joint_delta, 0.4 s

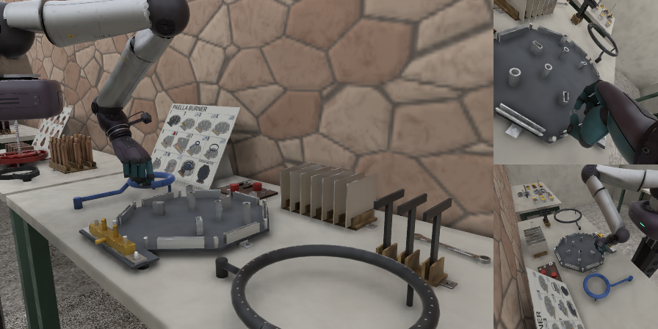R joints 25 85 45 130 61 -90 2, 323 15 909, 1 1 -100, 36 -93 -1, 3, tips 18 34 106, 19 58 108, 7 45 64, -10 42 58, -22 41 53. Torso joints 883. Base. Camera 157 -1024 1189, 41 89 -22, 91 -42 -2

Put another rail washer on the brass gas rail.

R631606449536569487807497t500504498i501496498m500500501r500500500l500500500 B500500500
